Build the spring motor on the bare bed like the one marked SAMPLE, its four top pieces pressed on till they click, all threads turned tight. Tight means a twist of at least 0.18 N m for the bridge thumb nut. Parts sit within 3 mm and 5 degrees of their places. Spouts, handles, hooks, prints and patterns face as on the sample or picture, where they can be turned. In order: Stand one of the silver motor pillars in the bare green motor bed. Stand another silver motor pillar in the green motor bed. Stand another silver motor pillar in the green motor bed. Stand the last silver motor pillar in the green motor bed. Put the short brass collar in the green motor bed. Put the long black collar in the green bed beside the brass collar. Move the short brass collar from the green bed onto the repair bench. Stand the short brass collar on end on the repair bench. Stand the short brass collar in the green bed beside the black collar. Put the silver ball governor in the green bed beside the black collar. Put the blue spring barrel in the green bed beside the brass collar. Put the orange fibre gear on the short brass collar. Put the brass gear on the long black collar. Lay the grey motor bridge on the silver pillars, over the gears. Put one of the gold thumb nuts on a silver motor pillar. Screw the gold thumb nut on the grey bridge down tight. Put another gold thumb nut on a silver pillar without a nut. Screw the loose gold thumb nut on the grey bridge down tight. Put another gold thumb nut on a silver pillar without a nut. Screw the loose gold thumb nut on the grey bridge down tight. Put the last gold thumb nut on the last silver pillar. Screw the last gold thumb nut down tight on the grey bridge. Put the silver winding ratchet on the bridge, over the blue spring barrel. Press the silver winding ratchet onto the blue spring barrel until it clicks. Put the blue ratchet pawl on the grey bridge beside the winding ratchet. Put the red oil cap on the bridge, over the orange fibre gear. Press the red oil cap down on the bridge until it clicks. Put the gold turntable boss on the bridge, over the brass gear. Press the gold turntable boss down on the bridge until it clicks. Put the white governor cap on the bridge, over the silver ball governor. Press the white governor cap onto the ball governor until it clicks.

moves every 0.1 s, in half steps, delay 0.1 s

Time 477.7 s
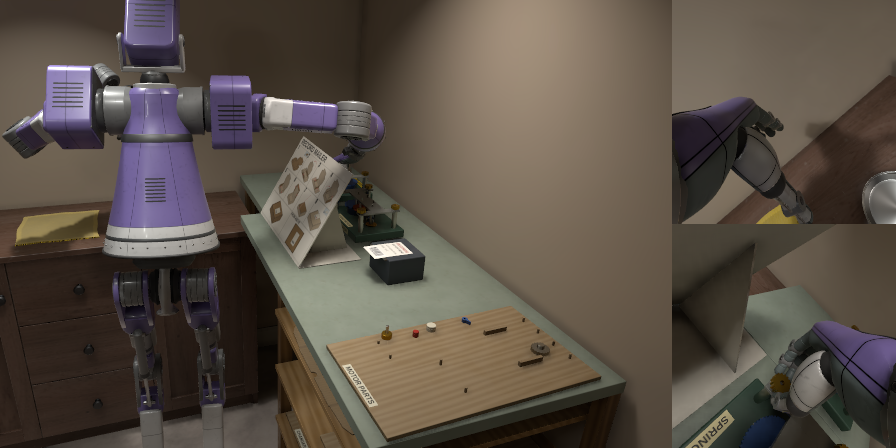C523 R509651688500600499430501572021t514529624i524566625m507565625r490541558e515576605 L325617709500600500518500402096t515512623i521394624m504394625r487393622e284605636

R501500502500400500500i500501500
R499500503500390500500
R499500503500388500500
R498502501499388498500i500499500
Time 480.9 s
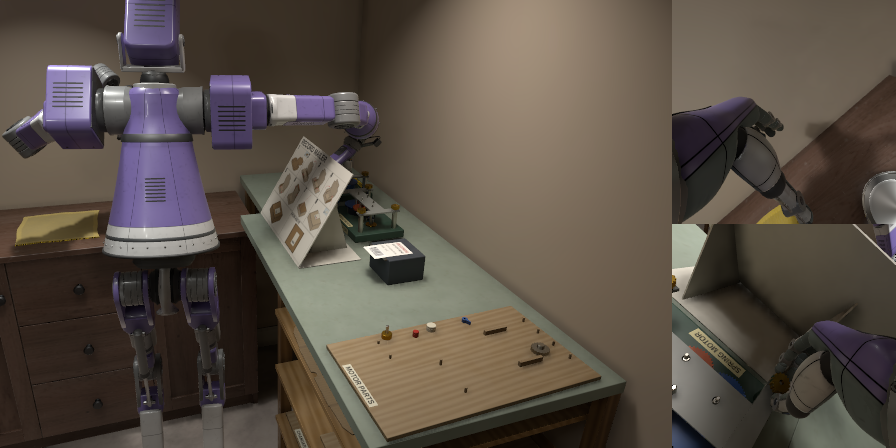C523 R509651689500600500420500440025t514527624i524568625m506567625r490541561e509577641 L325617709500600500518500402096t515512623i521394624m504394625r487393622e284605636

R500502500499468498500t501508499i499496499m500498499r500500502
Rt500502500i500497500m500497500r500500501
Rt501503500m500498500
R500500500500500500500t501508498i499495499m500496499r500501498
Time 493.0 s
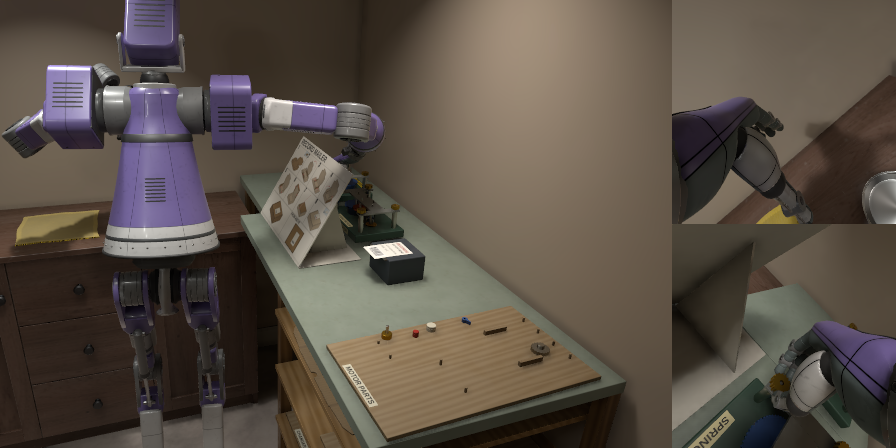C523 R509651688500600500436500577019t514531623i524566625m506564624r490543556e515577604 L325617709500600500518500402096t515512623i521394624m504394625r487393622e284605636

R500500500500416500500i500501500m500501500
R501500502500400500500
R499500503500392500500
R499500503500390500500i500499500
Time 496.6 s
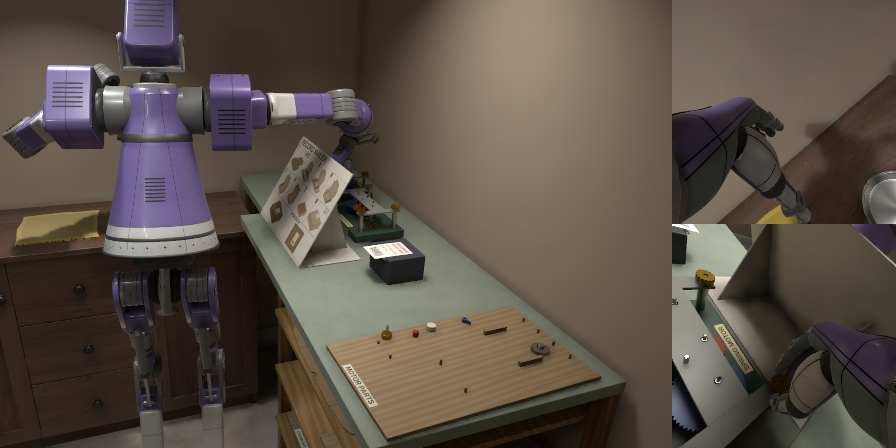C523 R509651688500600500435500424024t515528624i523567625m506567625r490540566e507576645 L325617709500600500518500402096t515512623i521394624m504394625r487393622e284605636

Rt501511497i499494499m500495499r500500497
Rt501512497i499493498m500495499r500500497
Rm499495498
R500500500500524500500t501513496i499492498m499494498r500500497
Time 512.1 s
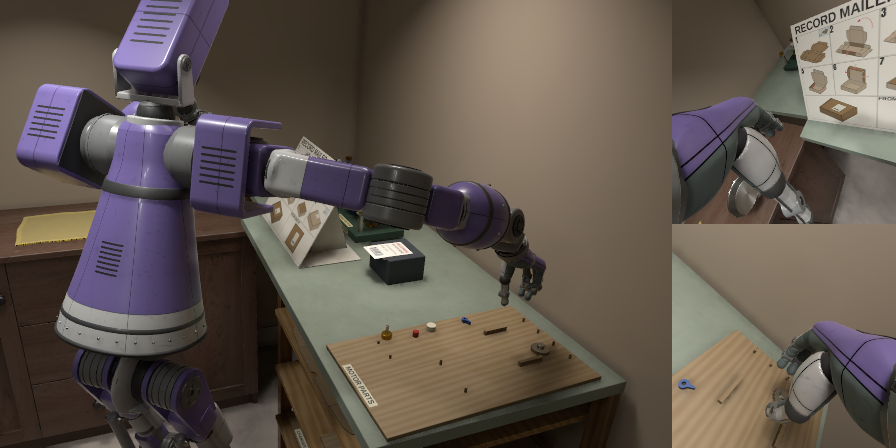C523 R604646505500600500587500550046t515516624i524578626m506577625r490540566e528571450 L415617634500600500466500406096t515512623i521394624m504394625r487393622e343605592

R550548481501562497500
R552548482499564498500
R550546481499560498500
R546542483501554497500
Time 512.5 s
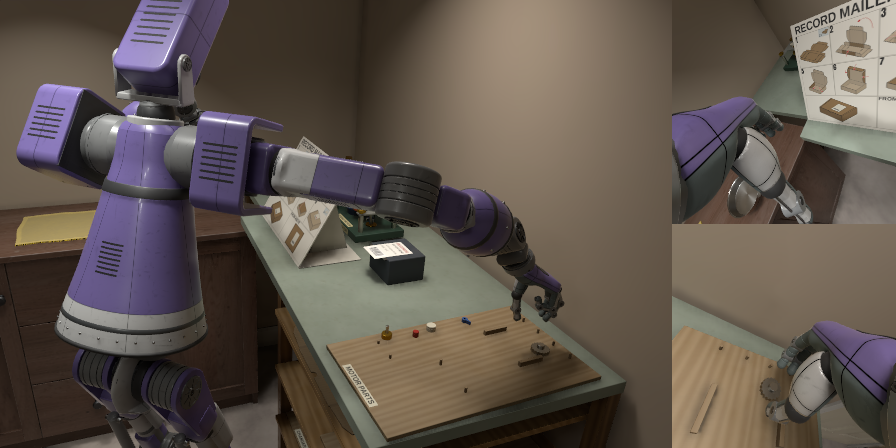C523 R614655502500600500600500509046t515516624i524578626m506577625r490540566e533573459 L415617634500600500466500406096t515512623i521394624m504394625r487393622e343605592

R532530487499540498500
R521518492499528498500
R511508495
hold
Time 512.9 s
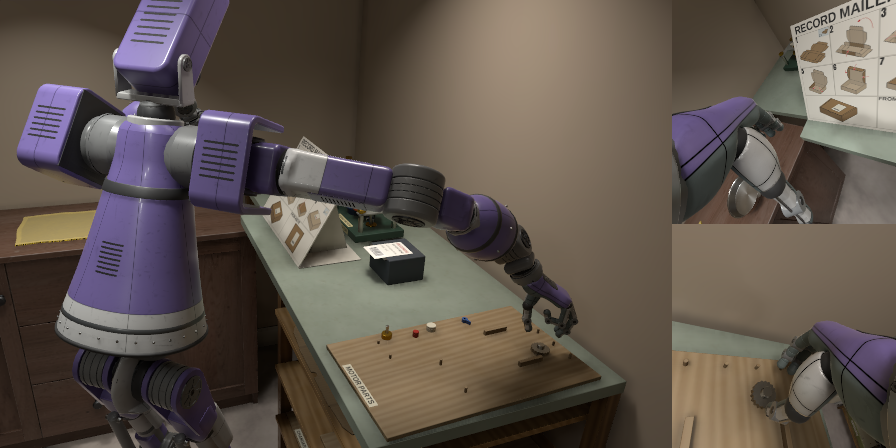C523 R620661499501600500599499483046t515516624i524578626m506577625r490540566e537577469 L415617635500600500466500406096t515512623i521394624m504394625r487393622e343605592

hold
R498500501
hold
R500504500
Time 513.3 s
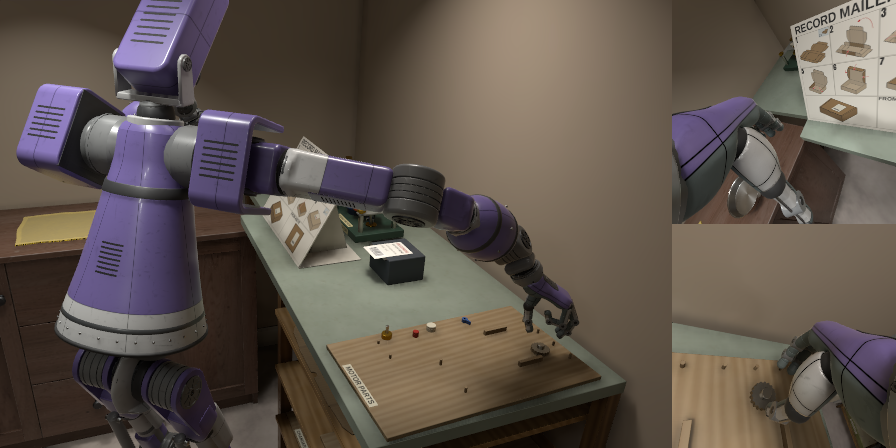C523 R620661499502600500599498483046t515516624i524578626m506577625r490540566e537578470 L415617635500600500466500406096t515512623i521394624m504394625r487393622e343605592

R501524502
R499544503
R499552503
R500546500
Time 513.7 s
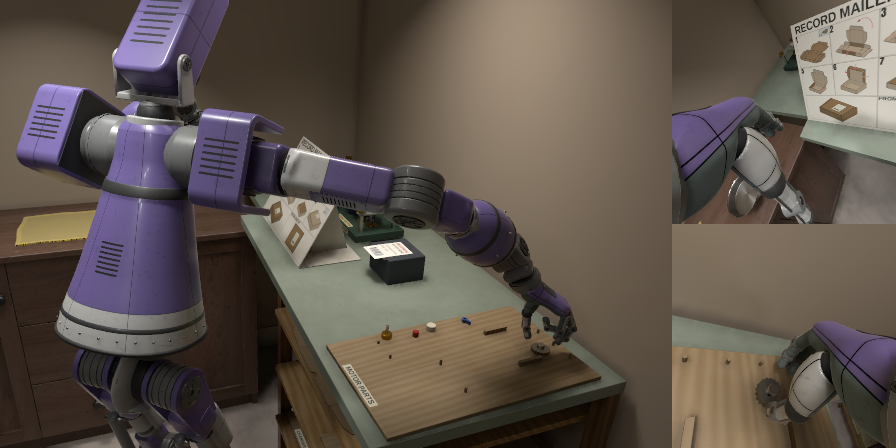C523 R620665500502600500599498483046t515516624i524578626m506577625r490540566e538579473 L415617634500600500466500406096t515512623i521394624m504394625r487393622e343605592

R500528500
hold
hold
hold
R502502499
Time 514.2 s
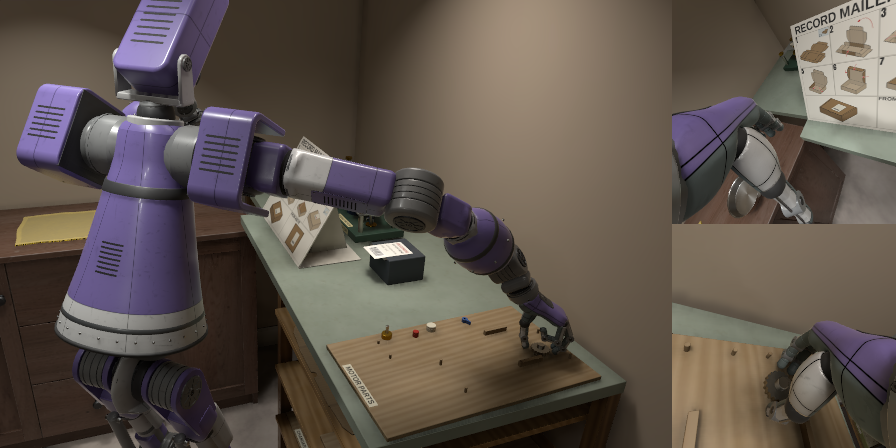C523 R620672500502600500599498483046t515516624i524578626m506577625r490540566e538582477 L415617634500600500466500406096t515512623i521394624m504394625r487393622e343605592

R502508499500502500500
R502512499
R500510500
R498500501
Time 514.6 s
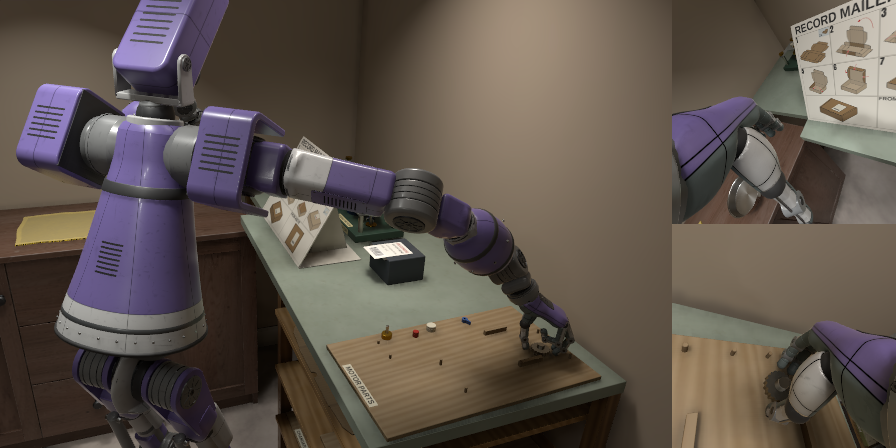C523 R620672500502600500598498482046t515516624i524578626m506577625r490540566e539583477 L415617635500600500466500406096t515512623i521394624m504394625r487393622e343605592

hold
hold
hold
hold
hold
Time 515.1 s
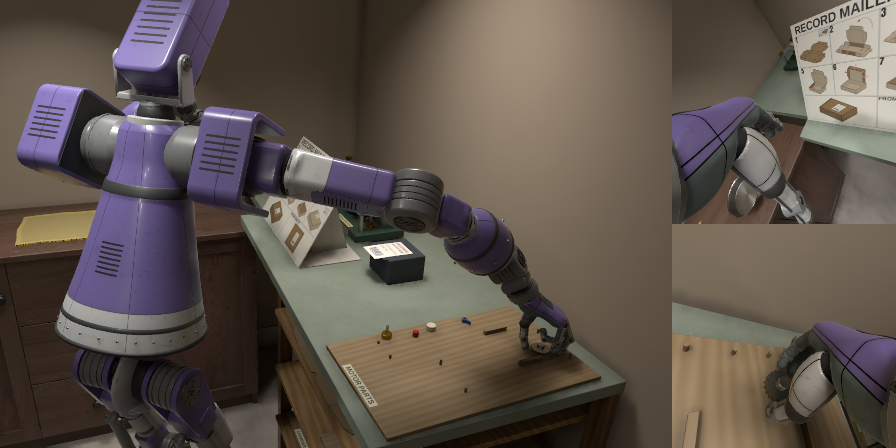C523 R620672500502600500598498483046t515517624i524578626m506577625r490540566e539582477 L415617635500600500466500406096t515512623i521394624m504394625r487393622e343605592

Rt500505500i500494500m500495500
hold
Ri500494500m500495500
Rt500504500i500493500m500495500
Rt500504500i500493500m500495500
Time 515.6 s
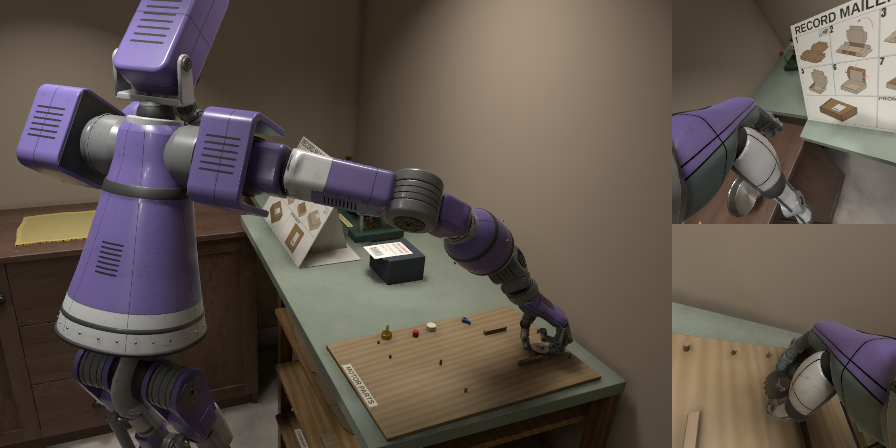C523 R620672500502600500598498483037t515520625i524572626m506573625r490540566e539582477 L415617635500600500466500406096t515512623i521394624m504394625r487393622e343605592

Rt500500499i500499500m500495500
R500502500t500506499i499497499m500498499
Rt501512498i499494498m500497498r500500497
R500502500t501518497i499492498m500496498
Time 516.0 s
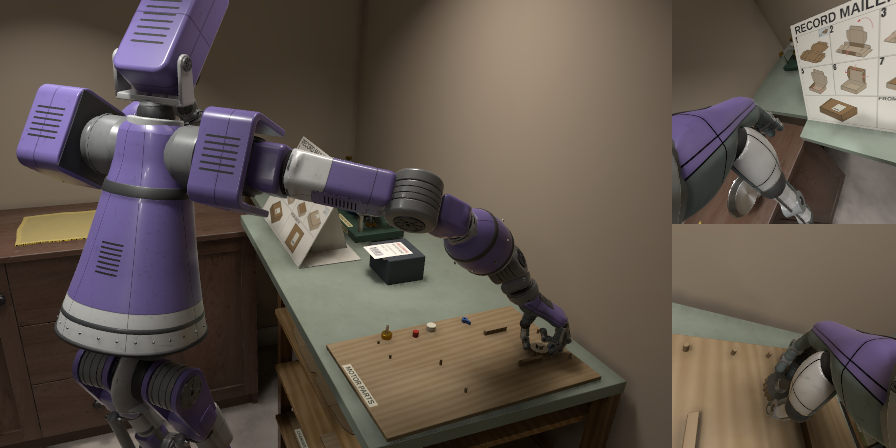C523 R620672500502600500598498483035t515519624i524570626m506569626r490540566e539582477 L415617635500600500466500406096t515512623i521394624m504394625r487393622e343605592

Rm500495498r500500497
R502504499i499492498m500494498r500500497
Rr500500497
Rr500500497
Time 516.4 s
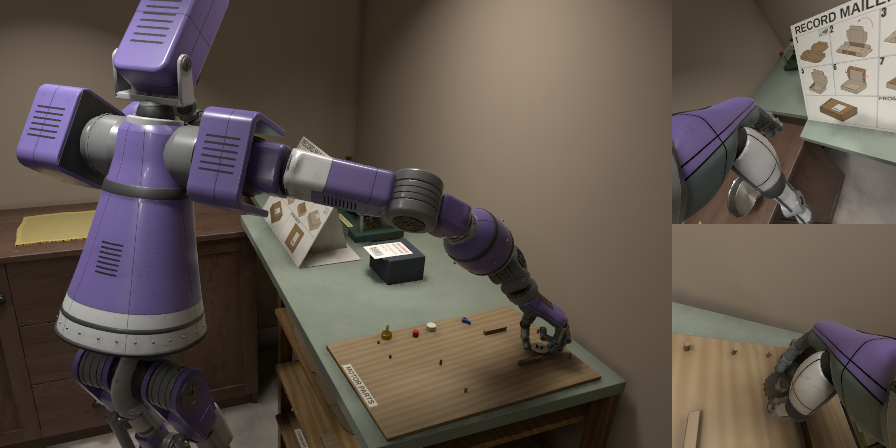C523 R620672500502600500598498483033t515521624i524569626m506569625r490540562e539582477 L415617635500600500466500406096t515512623i521394624m504394625r487393622e343605592

R500502500
Rr500501497
hold
hold
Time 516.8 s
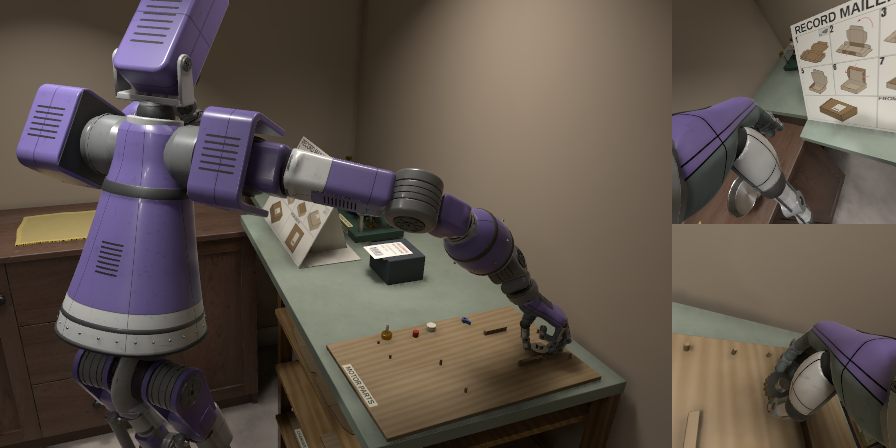C523 R620672500501600500598499483033t515521624i524569626m506569625r490541559e539582477 L415617635500600500466500406096t515512623i521394624m504394625r487393622e343605592

R502480499r500501498
R499458503500496500500
R490446522500484500500
R478448544500468500500
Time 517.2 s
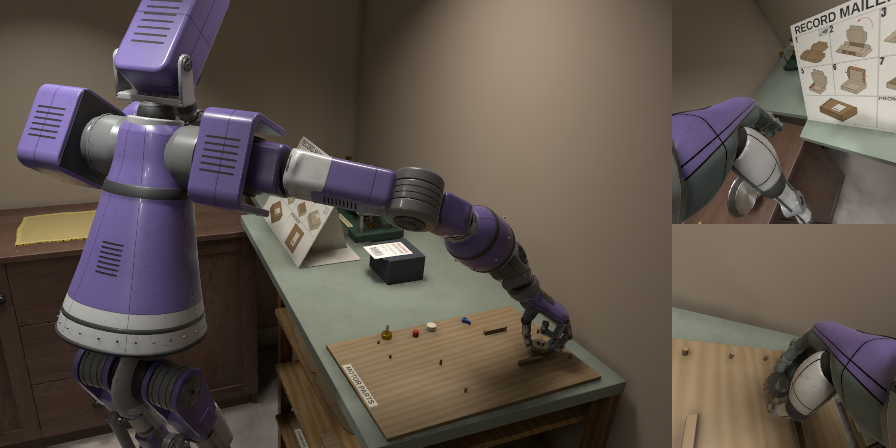C523 R620670500502600500598498483033t515521624i524569626m506570625r490542557e538580475 L415617635500600500466500406096t515512623i521394624m504394625r487393622e343605592

R467458565500454500500
R462466575500444500500
R458474580500440500500
R458474580501440502500
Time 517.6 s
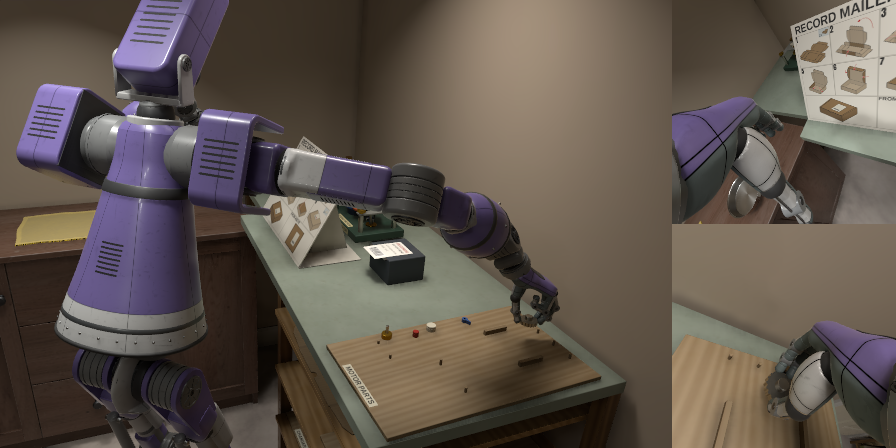C523 R614660511502600500599498513033t515521624i524569626m506570625r490542556e536576468 L415617635500600500466500406096t515512623i521394624m504394625r487393622e343605592

R459474582501440502500
R459474582500440500500
R457474583500440500500
R459474582500440500500
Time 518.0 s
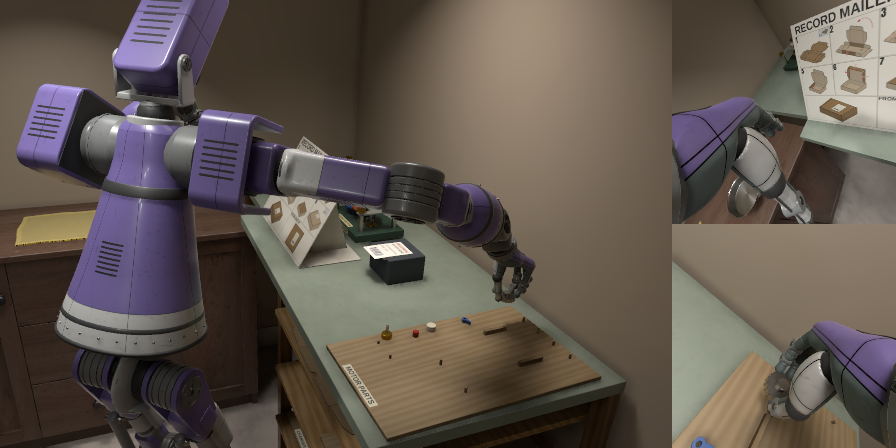C523 R605654528501600500585499552033t515521624i524569626m506570625r490542556e536575467 L415617634500600500466500406096t515512623i521394624m504394625r487393622e343605592

R459476579501442502500t503516496r500501500
R458474580501440502500
R458474580500440500500
R461474578500442500500
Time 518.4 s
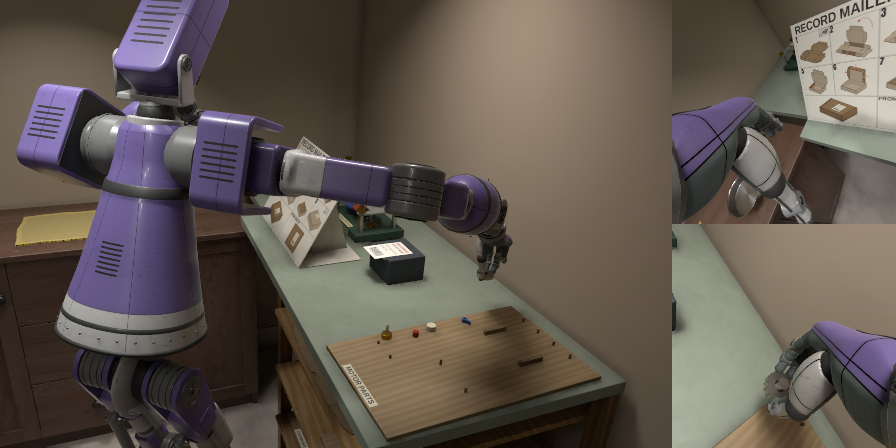C523 R597649545500600501556499583033t516521624i524569626m506570625r490543556e538576472 L415617634500600500466500406096t515512623i521394624m504394625r487393622e343605592

R465480569500448500500
R471484553500460500500
R480488536500472500500
R490492518500484500500t500515497i499491498
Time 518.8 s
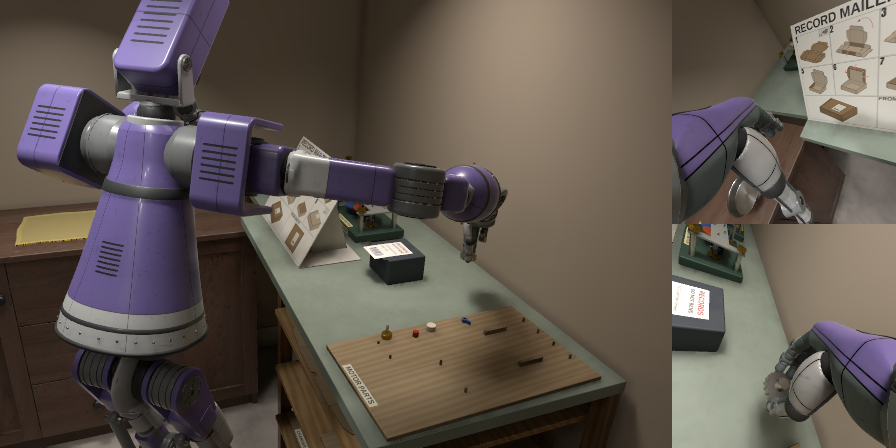C523 R589645559500600501524499597033t516521624i524570626m506570625r490543556e539578480 L415617635500600500466500406096t515512623i521394624m504394625r487393622e343605592

R497498507
R499500503
hold
hold
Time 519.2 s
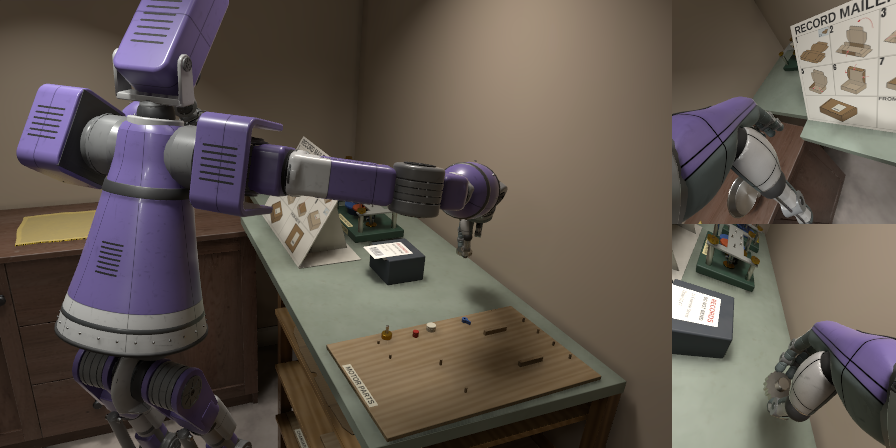C523 R588644561500600501517499599033t515521624i524569626m506570625r490543556e540579483 L415617635500600500466500406096t515512623i521394624m504394625r487393622e343605592

B501500501
B507503508
B517509522
B530516539
B541522554
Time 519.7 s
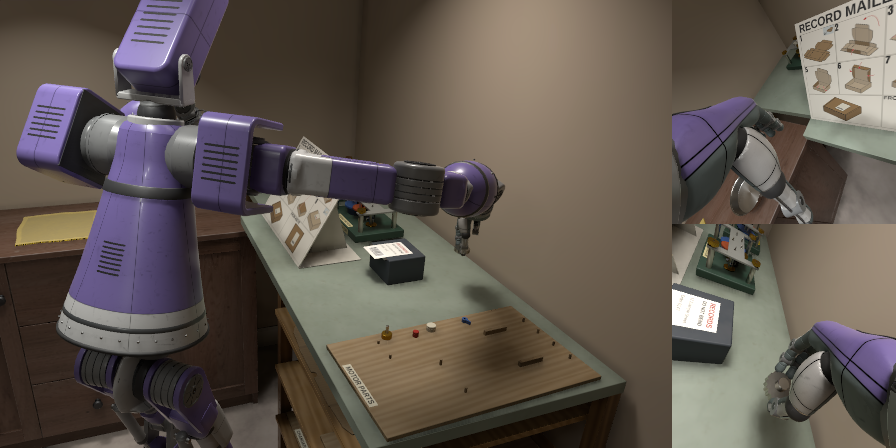C523 R586644568500600502514498599033t515521624i524569626m506570625r490543556e540579489 L412617636500600500469500405096t515512623i521394624m504394625r487393622e341605593

B550527565
B556531573
B556532573
B555532573
